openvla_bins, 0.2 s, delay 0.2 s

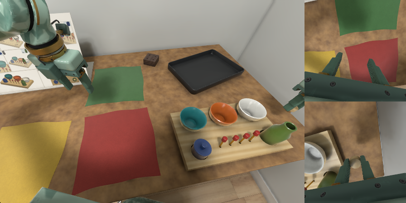R 495 17 437, 1 63 78, 99 -12 9, 26. L -227 -45 387, 2 56 83, 98 16 -13, 64. Base. Head 11 51. Camera 441, 0 -62 -78

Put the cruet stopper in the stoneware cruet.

122 116 105 128 128 128 0 128 128 128 128 128 128 147 128 128 128 128 128
